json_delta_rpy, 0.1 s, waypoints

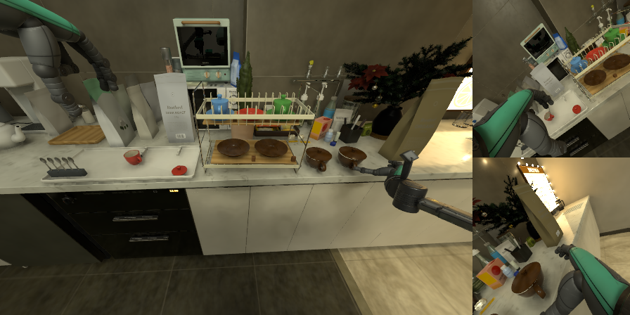R 609 -522 89, 91 13 -39, 16 -99 5, 96, tips 15 -26 115, 21 120 116, 4 121 117, -12 121 113, -28 117 92. L 420 247 397, 17 1 -98, -98 0 -17, 76, tips 15 -1 125, 24 -92 125, 7 -92 125, -10 -40 66, -21 -39 60. Base. Head 0 30. Camera 139 0 468, 81 0 -59, 0 -100 0

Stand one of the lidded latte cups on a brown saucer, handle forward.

{"right": {"position": {"x": 8.0, "y": -12.0, "z": -14.0}, "rotation": {"roll": 2.1, "pitch": -1.4, "yaw": -2.3}, "thumb": {"thumb_x": -0.1, "thumb_y": -0.4, "thumb_z": 0.3}, "index": {"index_x": 0.0, "index_y": 0.0, "index_z": 0.2}, "middle": {"middle_x": 0.0, "middle_y": -0.2, "middle_z": 0.2}, "ring": {"ring_x": -0.1, "ring_y": 0.4, "ring_z": -0.4}, "little": {"little_x": -0.6, "little_y": 0.6, "little_z": -0.1}}, "left": {"position": {"x": 0.6, "y": -0.2, "z": 0.1}, "rotation": {"roll": -0.1, "pitch": -0.1, "yaw": -0.3}, "grip": 0.80, "thumb": {"thumb_x": 0.1, "thumb_y": 0.6, "thumb_z": -0.1}, "index": {"index_x": 0.0, "index_y": 0.5, "index_z": 0.0}, "middle": {"middle_x": -0.1, "middle_y": 0.3, "middle_z": 0.0}, "ring": {"ring_x": 0.0, "ring_y": 0.0, "ring_z": -0.6}, "little": {"little_x": 0.6, "little_y": -0.1, "little_z": -0.5}}, "base": {"forward": 0.4, "left": -0.1, "turn_left": 0.0}, "head": {"pan": 0.6, "tilt": 0.8}}
